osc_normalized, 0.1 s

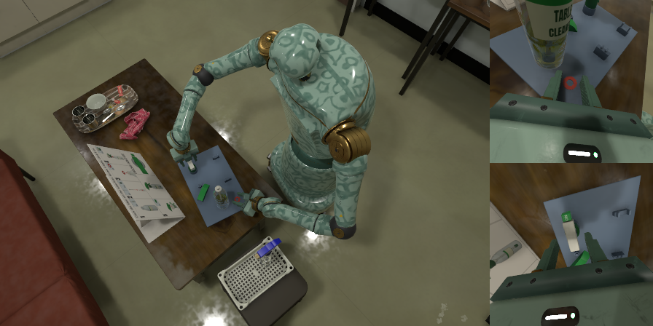R 609 -171 606, 0 -1 -100, -100 0 0, 50. L 485 65 523, 45 -69 -56, -84 -55 0, 35. Base. Camera 632 549 1866, -17 -42 -89, -89 45 -4

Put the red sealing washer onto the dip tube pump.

[0.000, 0.000, 0.000, 0.000, 0.000, 0.000, 0.10, -0.001, -0.001, 0.003, 0.000, 0.000, 0.000, 0.36, 0.000, 0.000, 0.000]
